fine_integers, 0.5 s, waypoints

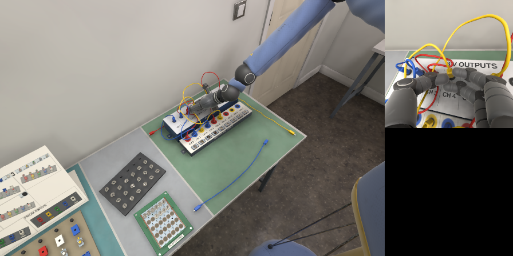R 667 -644 97, 66 -25 -71, -55 -80 -23, 0, tips 0 -11 160, 15 16 163, -15 -1 156. Base. Camera 494 119 921, 15 -60 -79, -98 -20 -4
66701,-64405,9740,27245,-9847,11871,0,0,-1125,15972,1517,1574,16325,-1517,-106,15613,0,0,0

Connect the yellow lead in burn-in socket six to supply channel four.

66475,-64413,9535,27301,-9785,11481,0,0,1006,14384,1517,-967,14859,-1517,-878,15057,-1,0,-3
